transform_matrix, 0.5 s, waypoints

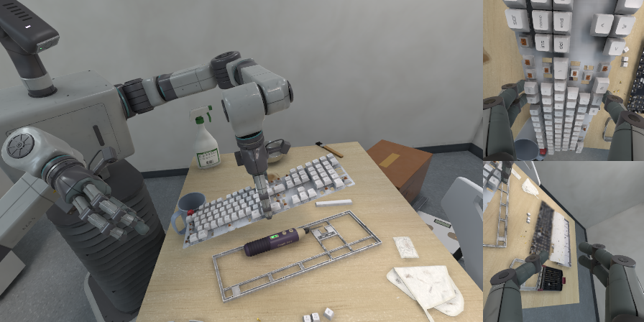R 650 -18 301, 87 25 -43, 50 -41 77, 46, tips 0 -32 145, 12 31 146, -12 31 146. L 670 274 184, 8 9 -99, 76 -65 0, 110, tips 0 65 146, 12 -62 147, -12 -61 147. Camera 1000 -61 581, -65 55 -53, 69 71 -11
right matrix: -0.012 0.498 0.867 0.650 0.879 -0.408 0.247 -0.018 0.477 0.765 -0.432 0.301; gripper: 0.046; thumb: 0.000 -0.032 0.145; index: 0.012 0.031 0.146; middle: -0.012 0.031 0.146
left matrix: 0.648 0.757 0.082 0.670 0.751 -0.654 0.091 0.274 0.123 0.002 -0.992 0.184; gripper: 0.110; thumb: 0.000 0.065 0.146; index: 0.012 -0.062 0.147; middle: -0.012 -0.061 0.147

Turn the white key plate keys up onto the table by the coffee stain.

right matrix: 0.057 0.587 0.807 0.688 0.820 -0.489 0.298 -0.066 0.570 0.645 -0.509 0.306; thumb: 0.000 -0.031 0.145
left matrix: 0.667 0.741 0.075 0.607 0.736 -0.671 0.088 0.381 0.115 -0.004 -0.993 0.163; gripper: 0.095; thumb: 0.000 0.027 0.146; index: 0.012 -0.031 0.148; middle: -0.012 -0.035 0.148
